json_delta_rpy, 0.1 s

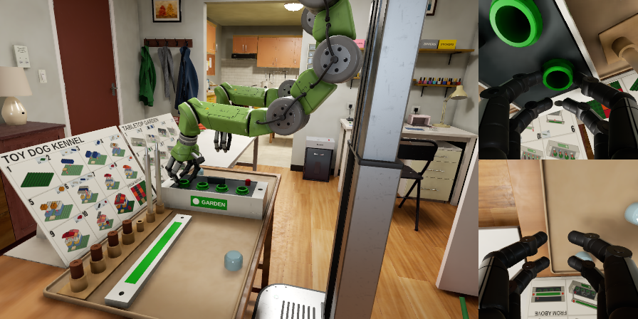R 458 -275 127, 0 0 -100, 0 100 0, 24, tips 18 -20 146, 18 20 147, -18 20 147, -18 -20 146. L 501 79 99, 26 -16 -95, 50 86 -1, 33, tips 19 24 147, 18 -25 147, -18 -14 144, -18 13 144. Base. Camera 82 923 453, 23 -93 -29, -97 -25 3

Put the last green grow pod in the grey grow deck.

{"left": {"grip": 0.14}}
